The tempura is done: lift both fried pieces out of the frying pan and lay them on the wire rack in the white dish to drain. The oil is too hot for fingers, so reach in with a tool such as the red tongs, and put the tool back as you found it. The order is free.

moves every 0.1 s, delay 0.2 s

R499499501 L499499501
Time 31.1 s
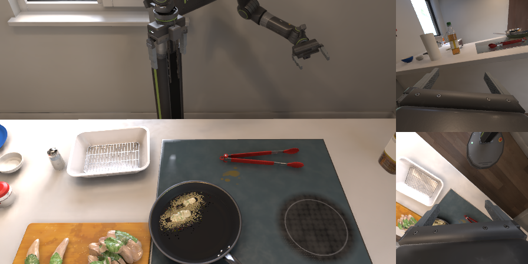C546 R480639466500600500570500571110e430532482 L632694547517507402406530486110e567675646

hold
R499499499499501499500
R500498496499502498500
R501497493499504497500
R502496489498506496500
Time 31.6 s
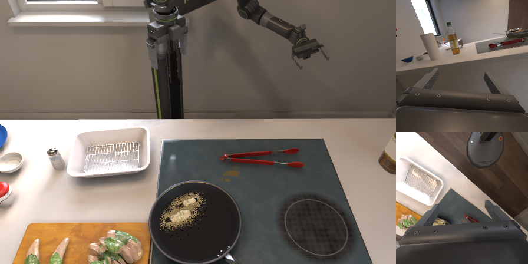C546 R480638465501600499571500570110e429533482 L632694547517507402406530486110e566675646

R503495485498507494500
R503495482498508493500
R503495479497510492500
R503494476497512491500
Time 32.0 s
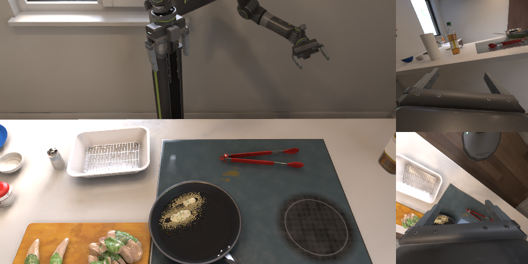C546 R482637458509599496578495562110e421538479 L631694547516507402406530486110e566675646

R503493474498514490500
R502493472498516489500
R501495470498517489500
R501496469499518488500
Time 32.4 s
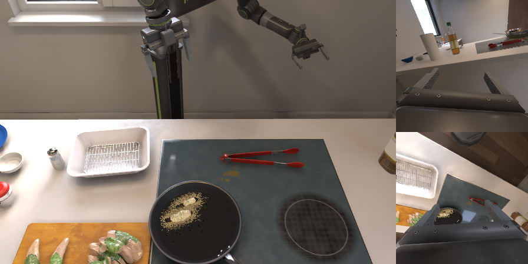C546 R484634444525596488589482542110e409551476 L631693547516507402406530486110e567675646

R500498468500520487500
R499501467501521487500e480547491
R499504467503522486500e486548492
R499507468505523486500
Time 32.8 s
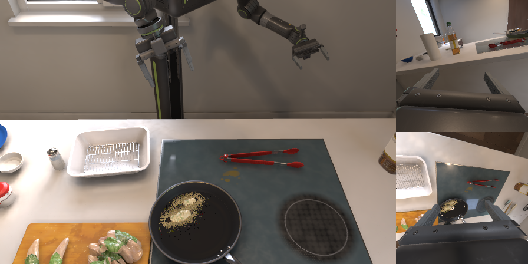C546 R485634430537591481593466517110e399570472 L631693546516507402406530486110e567675646

R500512470506523486500
R502516472507523487500
R505520475509524487500
R509525478511523487500
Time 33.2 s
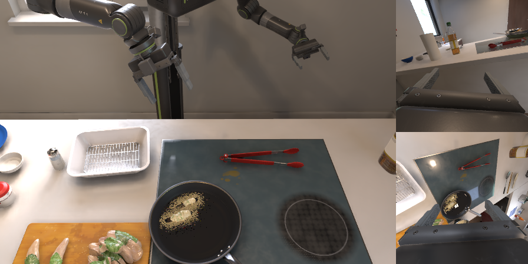C546 R485639416547584475583448480110e397594468 L631693546516507402406530486110e566675646

R513528481513522488500
R517531485514522489500
R522534490515521490500
R526535496516519491500
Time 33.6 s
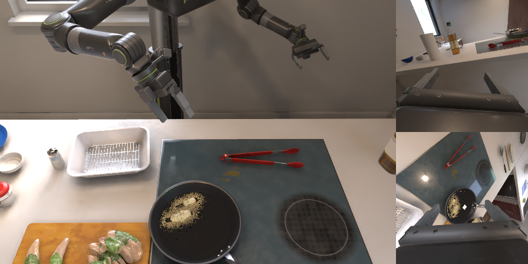C546 R491652406554580473558442443110e405621466 L631693546517507402406530486110e566675646

R530535500516518492500
R532534504516516493500
R535533509517514494500
R537530513516513496500
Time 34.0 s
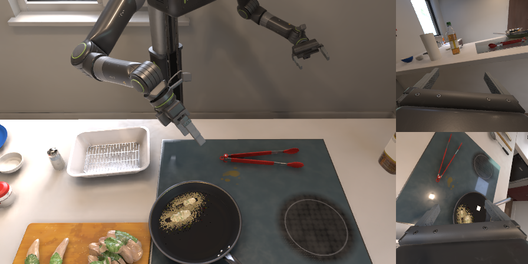C546 R506671406557579480529457414110e421642466 L631693546517507402406530486110e566675646

R537527515515512497500
R536524517514510498500
R535522519514508499500
R533518520512507499500
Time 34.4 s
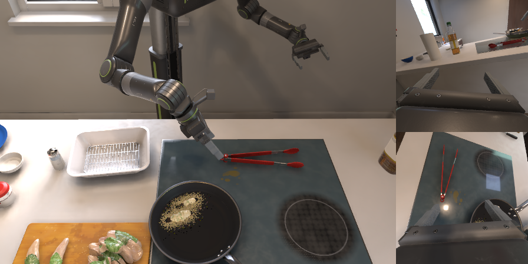C546 R521682411558580488514476404110e439655469 L631694546517507402406530486110e566675646

R530515519510506500500
R525512518509505500500
R521509516508504500500
R516507513506503500500
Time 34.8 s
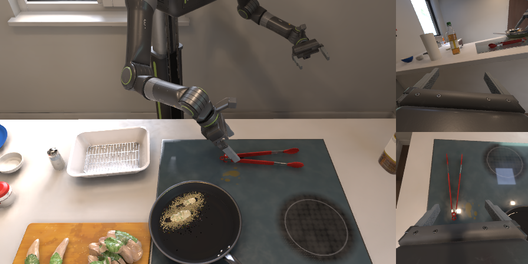C546 R536690420558582497503494400110e453660473 L632694547517507402406530486110e566675646

R512504510504502500500
R507502507
R502500503501500500500
hold
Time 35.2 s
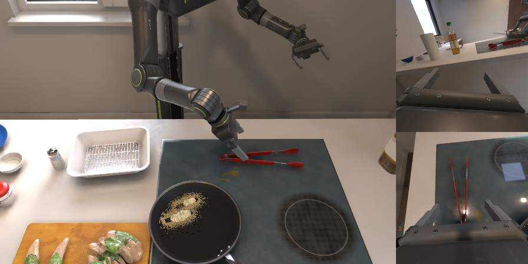C546 R541692424557582500501499400110e459662475 L632694547517507402406530486110e566675646

hold
hold
hold
hold
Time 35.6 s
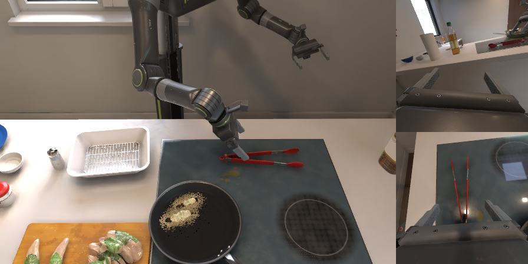C546 R541692424557582501501500400110e459662475 L631693547516507402406530486110e566675646

R499498502
hold
hold
R500502501500500500460
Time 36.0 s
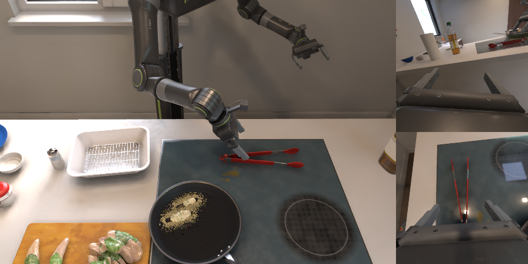C546 R541692424557582501501500400110e459662475 L631694547516507402406530486110e566675646

R502505501500500500460
R507510501500500500460
R511516501
R514522501500500500471
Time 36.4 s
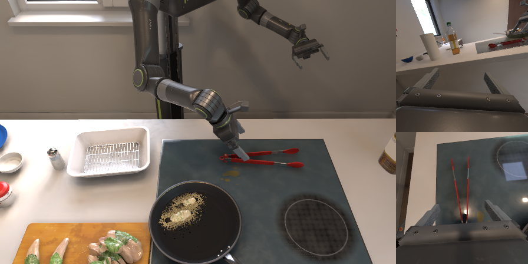C546 R542694424557582501501500400094e461663476 L631693547516507402406530486110e566675646

R516524501
R515523501
R513521501
R510516501
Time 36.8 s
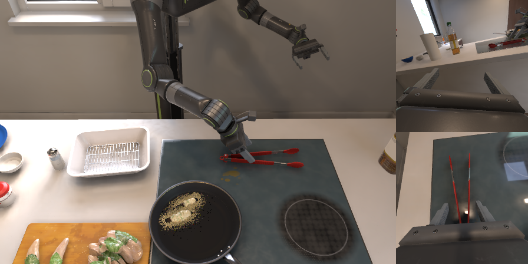C546 R549705424557582501501501400065e468664478 L632694547517507402406530486110e566675646

R507511501
R504506501
R501503501
hold
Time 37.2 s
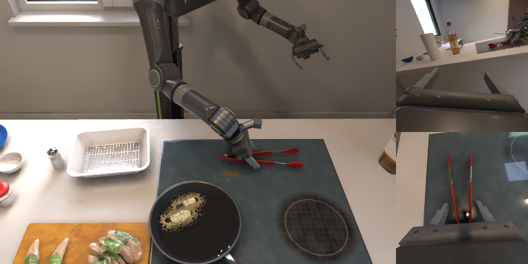C546 R553711424557582501501500400065e473663479 L632694547517507402406530486110e566675646

hold
R499500501500500500464
hold
hold
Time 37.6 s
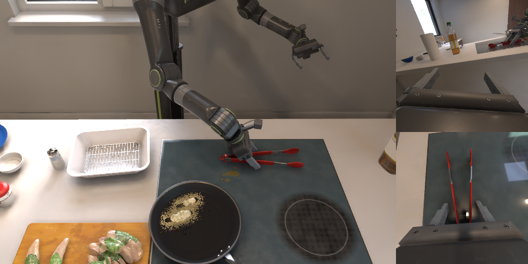C546 R553711424557582501501500400065e473663479 L631694547516507402406530486110e566675646

hold
hold
R499500500500500500497
hold
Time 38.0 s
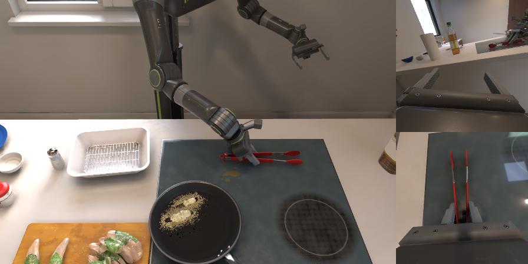C546 R553711424557582501501500400030e473663479 L631693547516507402406530486110e566675646

hold
hold
R500498500500500499500
R500496500500500498500
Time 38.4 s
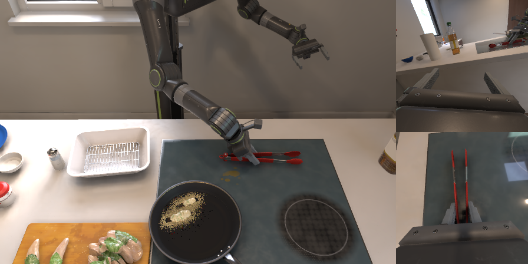C546 R553711424557582501501500400028e473663479 L632694547517507402406530486110e566675646

R500490500500500496500
R499483501500500494500 L499499501
R499476501500500491500
R499473501500500489500
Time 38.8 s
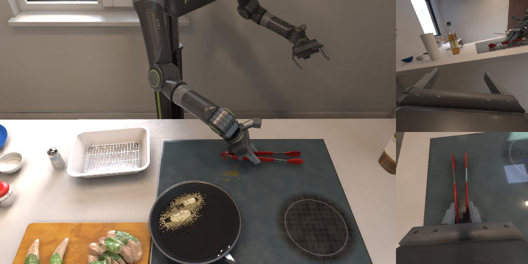C546 R554708424562579501501500400028e471664479 L632694546516507402406530486110e566675646

R499474501500500489500
R500477501500500490500
R500484501500500493500
R499490500
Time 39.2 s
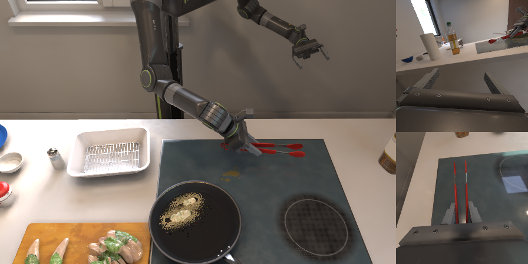C546 R554696424574567501501500400028e464665478 L631694547516507402406530486110e566675646

R499496501500500499500
R500498501
hold
hold
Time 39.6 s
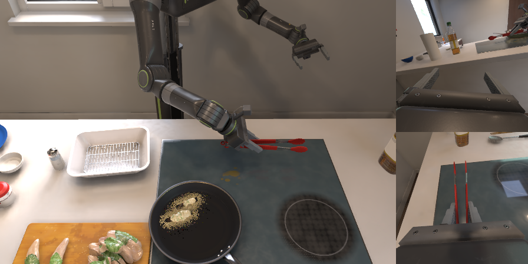C546 R554695424575566501501500400028e463664478 L632694547516507402406530486110e566675646

R499497500498499499500
R499493498494499498500
R498487495487497497500
R498481493481495496500
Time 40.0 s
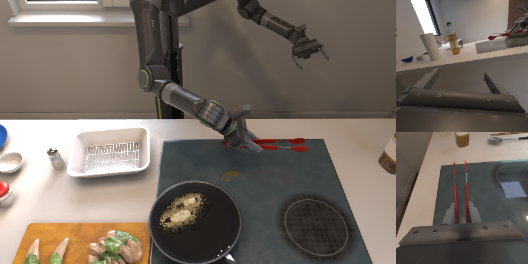C546 R554693424576565499502496400028e462665478 L632694547516507402406530486110e566675646

R498474490474493496500
R497469488468492496500
R496469487466492498500
R496469487466491500500
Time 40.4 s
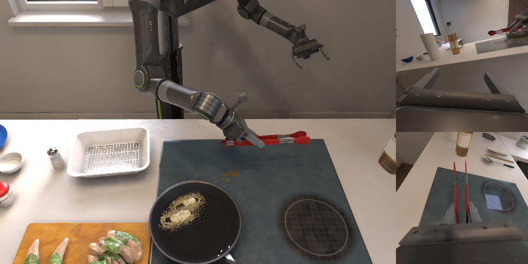C546 R553683419580557483511458410028e458666479 L632694547516507402406530486110e566675646

R496470488466491502500
R494473488466491504500
R494476488466491506500
R494478489466492508500
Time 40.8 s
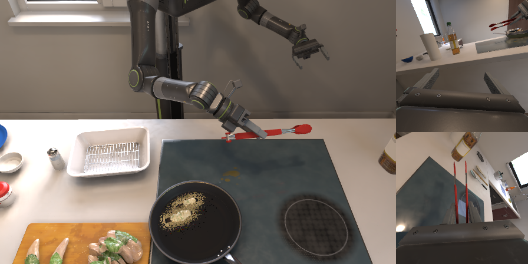C546 R551669412582545465526416452028e454665478 L632694547516507402406530486110e566675646

R493480489467492511500
R492482489468492513500
R492485490469492515500
R492488490470492517500
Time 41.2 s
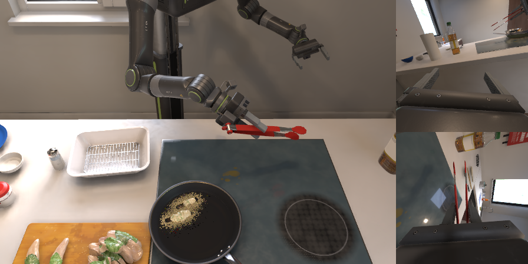C546 R548661407580539454545411502028e451664477 L632694547516507402406530486110e566675646

R492489489470492518500
R492491490471492519500
R491493490472492521500
R490494490473493522500
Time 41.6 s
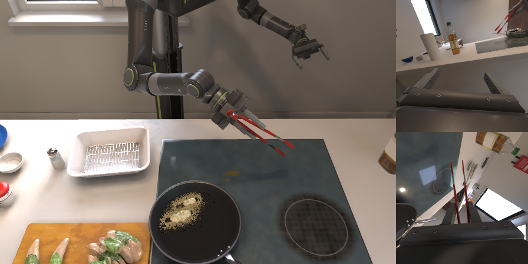C546 R545657402574539446565438544028e451662475 L632694547516507402406530486110e566675646

R490495490474493523500
R491495491474492524500
R491496490475492524500
R490496490476492525500
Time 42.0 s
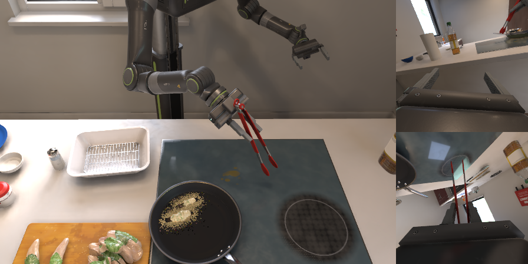C546 R541656398567541439572481566028e451661474 L632694547516507402406530486110e566675646

R489496490477493527500
R489497490478493527500
R489499490480492528500
R489500490481492529500
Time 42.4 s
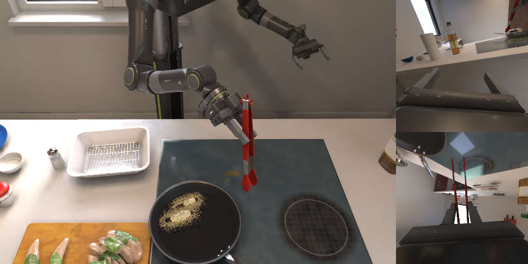C546 R537655392557544430557540572028e453660472 L632694547516507402406530486110e566675646

R488501491483493530500
R487504492485493532500
R487508492488493533500
R487511492491493534500
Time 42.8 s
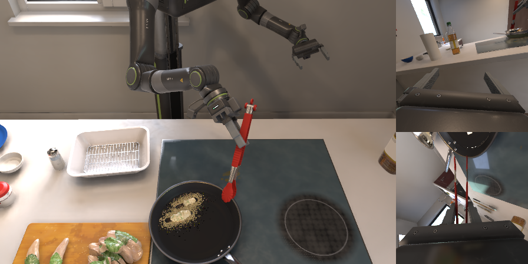C546 R532656388544549425526573563028e455659471 L632694547517507402406530486110e566675646

R487515493496493535500
R485518494500493535500
R485521496505494534500
R485524497509495533500
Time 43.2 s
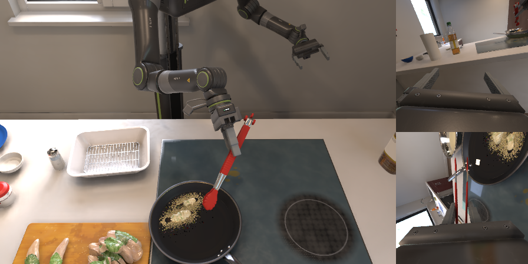C546 R526663384523562425477578558028e462657470 L632694547517507402406530486110e566675646

R484525499514496532500
R484525502518498530500
R485521505521499526500
R487516508521500522500
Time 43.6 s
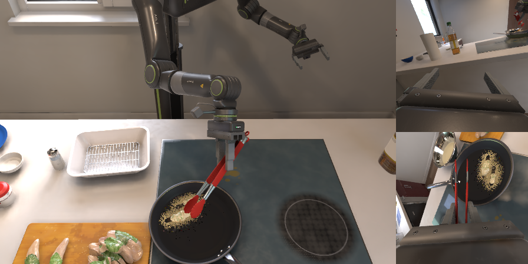C546 R519675383492580441442544568028e475651467 L632694547517507402406530486110e566675646

R488510510518501518500
R490505511515501513508
R493501509509501508500
R496500506505501504500
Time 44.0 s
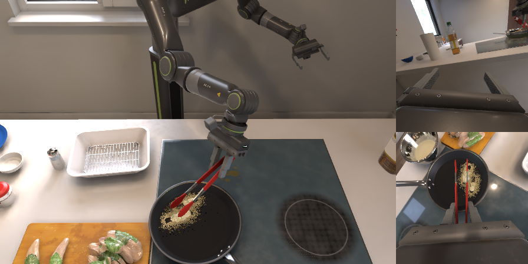C546 R515681386467588466435505576028e487639463 L632694547517507402406530486110e566675646

hold
R499498502
hold
hold
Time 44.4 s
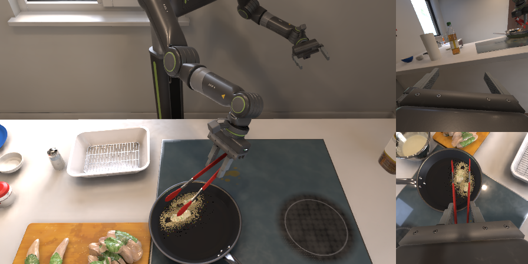C546 R514681388464588470436499577037e489637462 L632694547516507402406530486110e566675646

hold
hold
R498500501
R498503501501500499500
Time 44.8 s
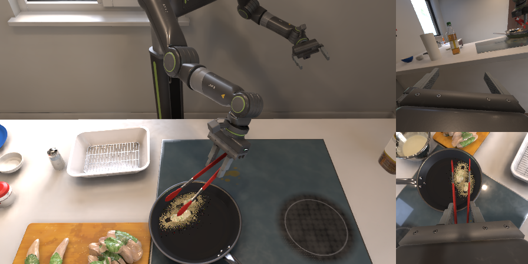C546 R514681388464588470436500577037e489637462 L632694547516507402406530486110e566675646

R498507500502500497500
R498510499503499496500
R498513499504499495500
R498514499503500495500
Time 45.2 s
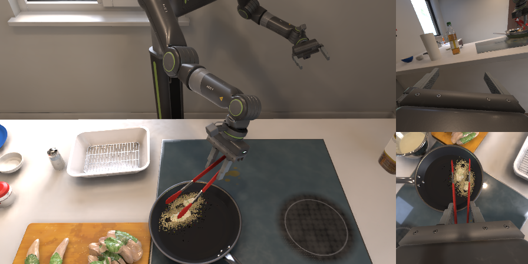C546 R514685387468591473435499576037e488636461 L632694547516507402406530486110e566675646

R497511500503500496500
R498508501502500497500
R499504501501500498500
R499501502
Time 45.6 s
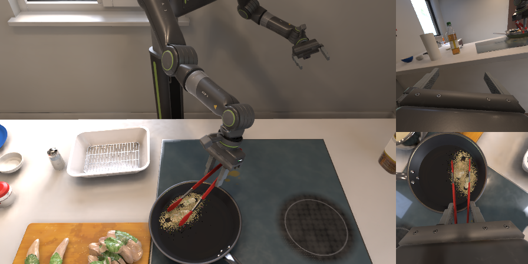C546 R513691386474594478435500576037e487634460 L632694547516507402406530486110e566675646

R498499502500500499500
R498499502500500499490
hold
hold
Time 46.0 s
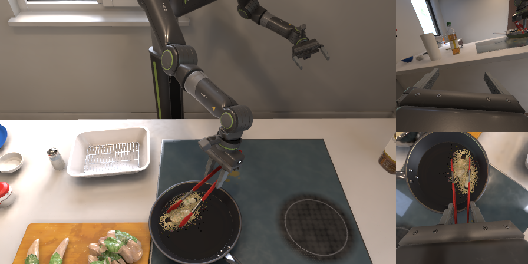C546 R513691386475594478435500576037e487634460 L632694547516507402406530486110e566675646

hold
hold
hold
hold
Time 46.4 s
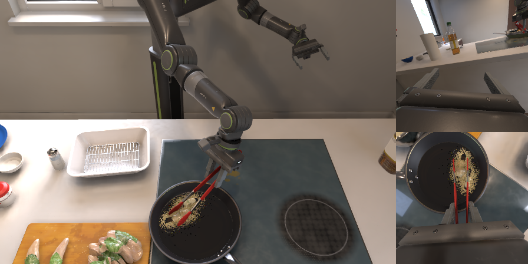C546 R513691386475594478435500576030e487634460 L632694547516507402406530486110e566675646

R499497503500500501495
R499496503
R500492503498500502500
R500489503497500503500
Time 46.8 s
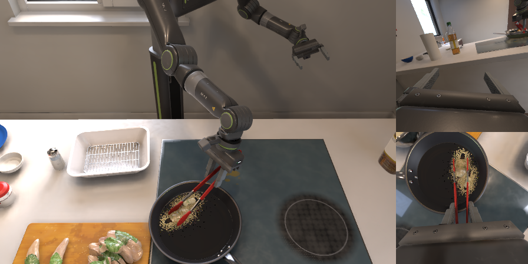C546 R513690386474594478435500576030e487634460 L632694547516507402406530486110e566675646

R501485503496500504500
R501483504496500504500
R501484504496500504500
R500486503496500504500
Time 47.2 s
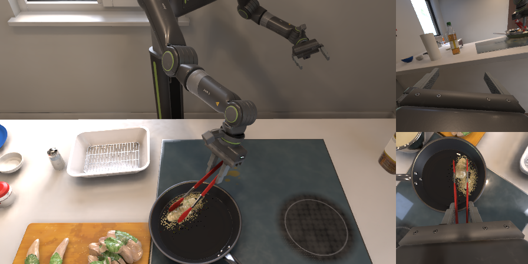C546 R514685387469591474435500576030e488636461 L632694547516507402406530486110e566675646

R500489502497500503500
R499493502499500502500
hold
hold
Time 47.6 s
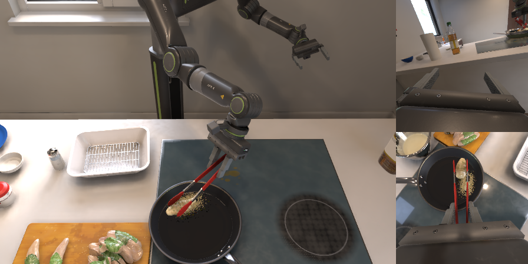C546 R515681387465589470435500576030e489637462 L632694547516507402406530486110e566675646

hold
hold
hold
R499498503
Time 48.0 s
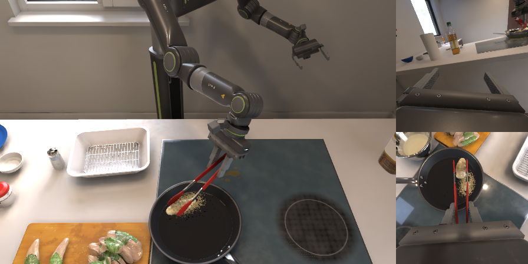C546 R515681387465589470435500576030e489637462 L632694547516507402406530486110e566675646

hold
hold
hold
R496498502500502500500
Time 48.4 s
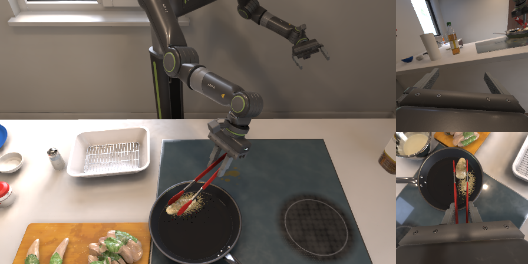C546 R515681388465589470435500576030e488637462 L632694547516507402406530486110e566675646

R493498502499503500500
R487498502499506501500
R480499503499511501500
R473498505499515501500
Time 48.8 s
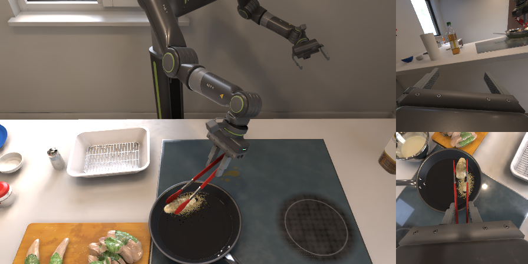C546 R512681388463589472439500579030e487638462 L632694547516507402406530486110e566675646

R466499506500519501500
R462499507500521501500
R459498507499523501500
R458499507499524502500
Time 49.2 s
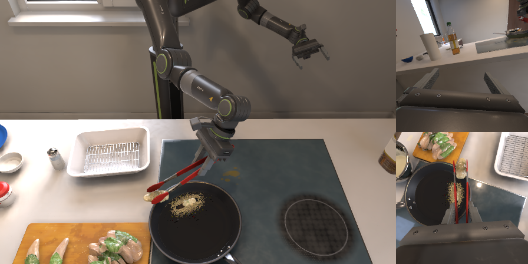C546 R498681390456588483464500593030e480638460 L632694547516507402406530486110e566675646

R459498507500523502500
R460498508500523502500
R460499508500523502500
R460499508500524501500
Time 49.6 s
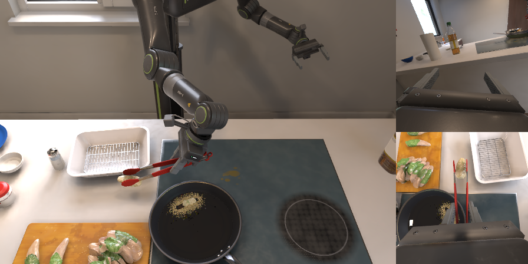C546 R478681393451587502504500600030e471637457 L631694547516507402406530486110e566675646

R461498508500524501500
R461498509501523502500
R461498509501523502500
R463498508500523501500
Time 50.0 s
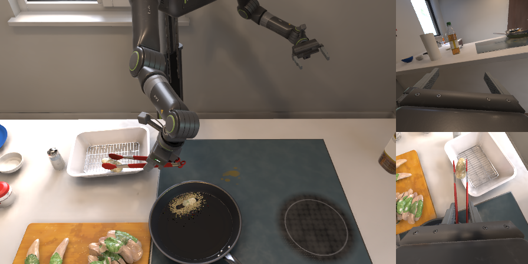C546 R460681395453586521540500591029e461633454 L631693546516507402406530486110e566675646

R465499507500521501500
R471501507499517500500
R478504506498513499500
R485507506498509498500
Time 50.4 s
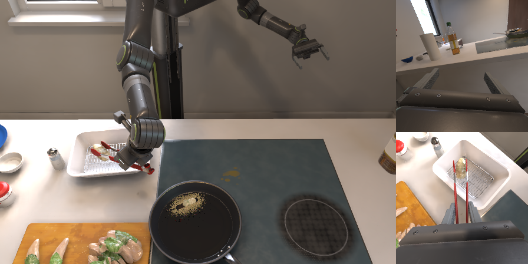C546 R446682397462586533566500575029e453629451 L631693546516507402406530486110e566675646

R491508506497504497500
R496509505496501497500
R497509504497500497500
R499507504497500497500
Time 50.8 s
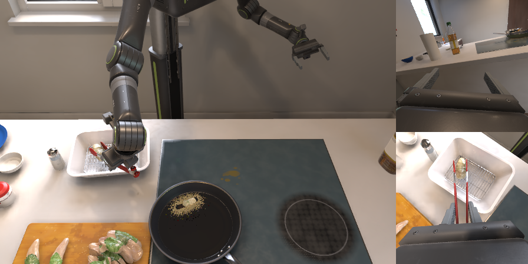C546 R443686399468589531570501571029e446632453 L631693546516507402406530486110e566675646

R500504504498500497500
R500502504
R500500503499500500510
R500499503499500500505
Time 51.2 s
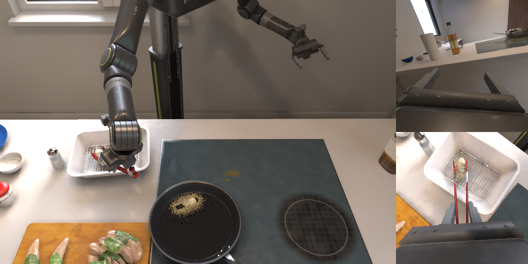C546 R442689399471591529570500571029e442634455 L631693546516507402406530486110e566675646

hold
hold
hold
hold
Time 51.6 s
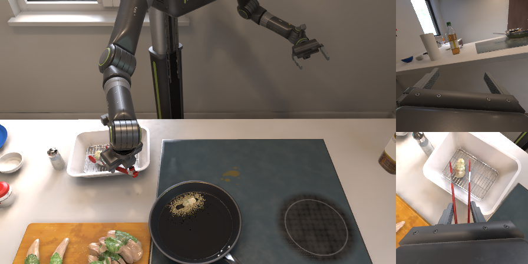C546 R442690399471592528570500571035e441635456 L631693546516507402406530486110e566675646

hold
R500498502
hold
hold
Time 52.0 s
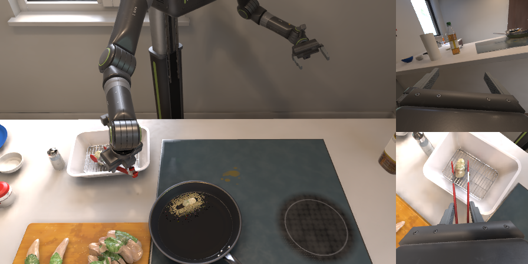C546 R442690399471592528570500571035e441635455 L631693546516507402406530486110e566675646

hold
hold
R501498502
hold
